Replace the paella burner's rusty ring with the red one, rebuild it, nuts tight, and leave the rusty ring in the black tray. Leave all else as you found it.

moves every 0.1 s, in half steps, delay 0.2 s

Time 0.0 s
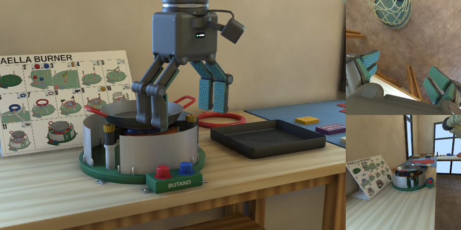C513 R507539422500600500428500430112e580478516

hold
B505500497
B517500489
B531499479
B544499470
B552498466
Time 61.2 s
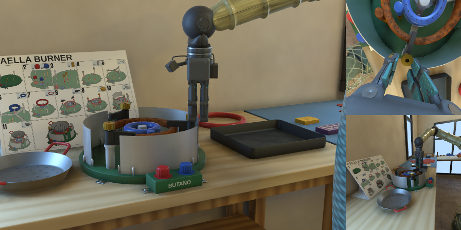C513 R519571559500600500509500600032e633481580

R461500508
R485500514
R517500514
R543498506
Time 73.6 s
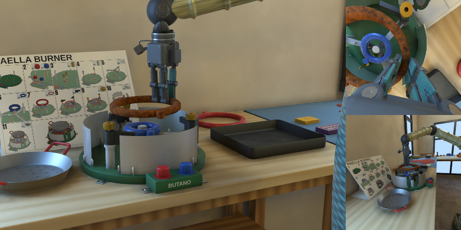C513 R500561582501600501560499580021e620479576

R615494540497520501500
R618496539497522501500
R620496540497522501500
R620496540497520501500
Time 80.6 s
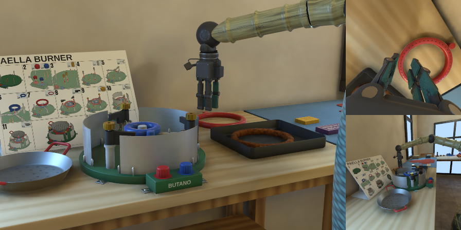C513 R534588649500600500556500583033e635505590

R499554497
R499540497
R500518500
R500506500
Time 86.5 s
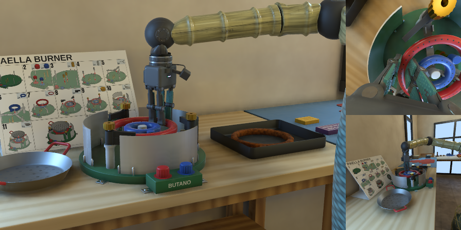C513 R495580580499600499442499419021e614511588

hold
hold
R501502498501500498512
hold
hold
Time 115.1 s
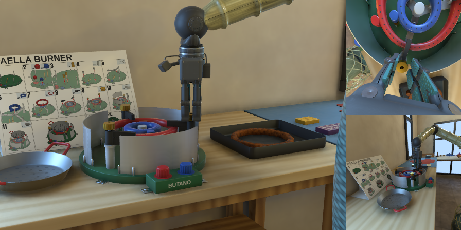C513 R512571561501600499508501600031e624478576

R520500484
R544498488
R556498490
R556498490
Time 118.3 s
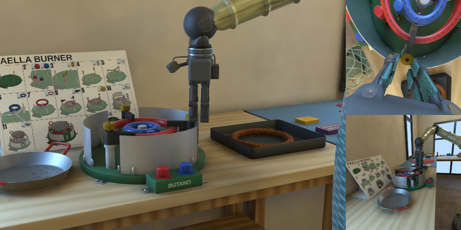C513 R521571559500600500508500600031e633476577

R442500509
R443500507
R464500496
R490500485
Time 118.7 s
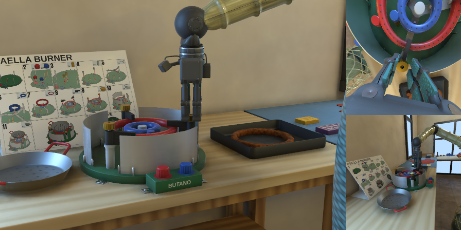C513 R514571561501600499508501600032e627478577

R521500482
R545498489
R557498488
R554498489
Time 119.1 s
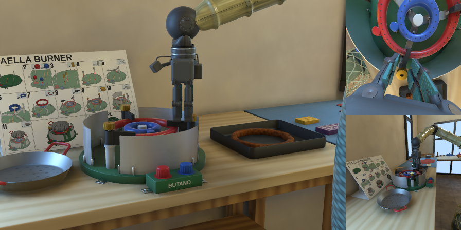C513 R511571560500600500508500600032e624477576

R533498491
R512498491
hold
hold
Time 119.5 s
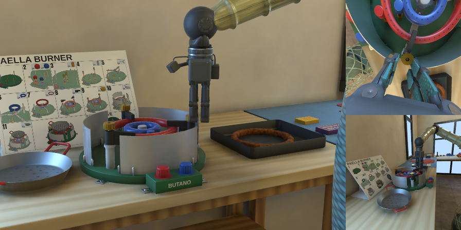C513 R521571558500600501509499600031e633476577

R502500505
R498500515
R480500516
R456500509
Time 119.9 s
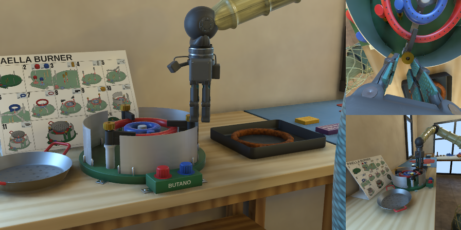C513 R521571559500600500509500600031e634477577

R442500509
R443500507
R464500496
R490500485
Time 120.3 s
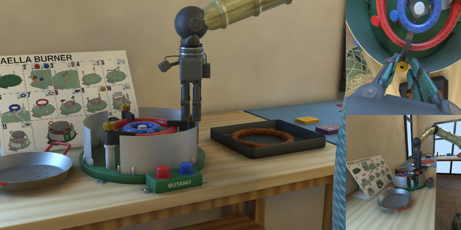C513 R514571561501600499508501600031e627478577

R520500484
R544498488
R557498488
R554498489
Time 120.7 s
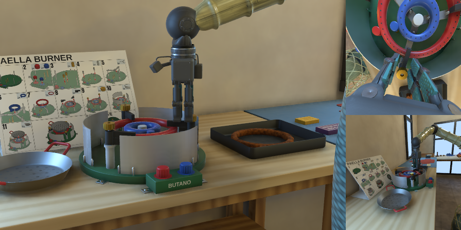C513 R512571559500600500508500600032e626477576

R536498502
R511498513
R481498514
R456500509
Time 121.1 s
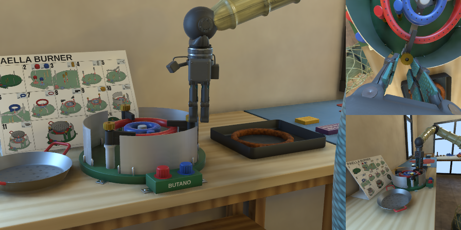C513 R521571559500600500508500600031e633476577

R441502511
R443502507
R464500496
R488500484
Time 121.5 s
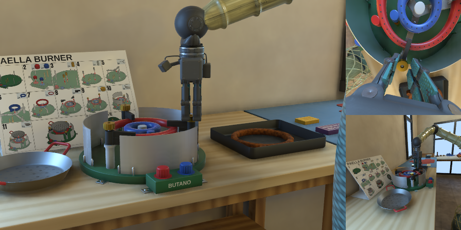C513 R514571561501600499508501600031e627478577

R520500481
R544498491
R557498488
R558498491
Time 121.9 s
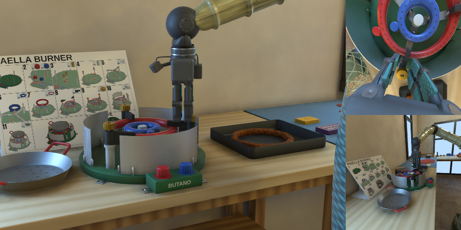C513 R512571559500600500508500600031e626477576

R540498502
R514498512
R480500516
R458502509
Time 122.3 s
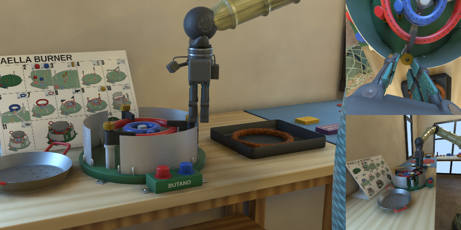C513 R521571559499600500508500600031e634477577

R465500501
R482502495
hold
R500498496
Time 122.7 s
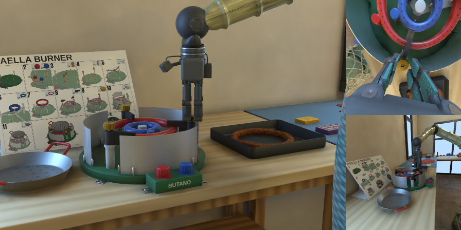C513 R516571561501600499508501600031e629478577

hold
hold
R500500500500500500469
hold
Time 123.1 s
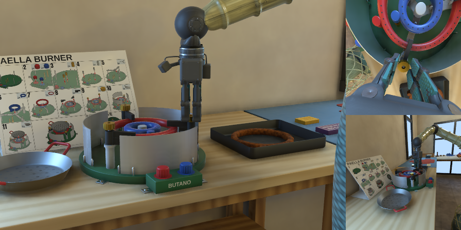C513 R515571560500600500508500600031e628477576

hold
hold
R500500500500504500500
R500500500500526500500
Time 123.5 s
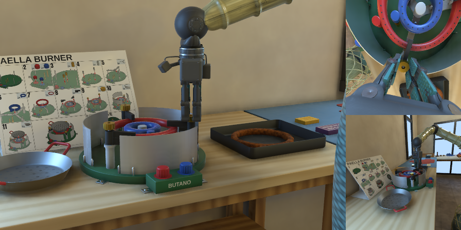C513 R515571560500600500508500600023e628477576

R500500500500550500500
R500500500500562500500
R500500500500560500500
R500500500500540500500
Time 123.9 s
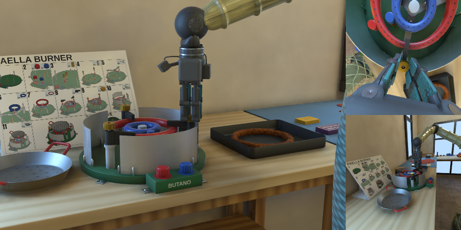C513 R515571560500600500530500595023e627474574

hold
R500500500500508500500
hold
R500498500500502500500
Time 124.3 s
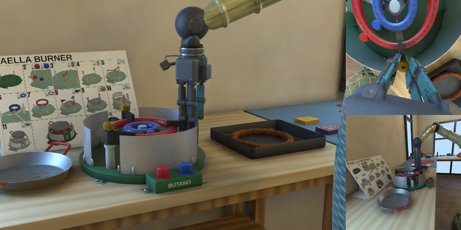C513 R515571560500600500551500586023e627472573

R500500500500520500500
R500500500503540499500
R500498500503548499500
R500498500500546500500
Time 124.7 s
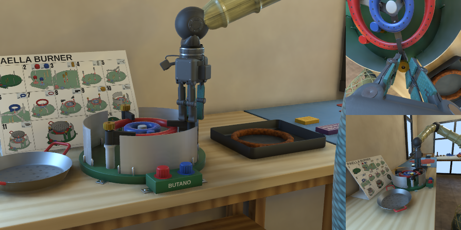C513 R515571560500600499561501579023e626470571

R500498500500530500500
hold
hold
R500498500500512500500
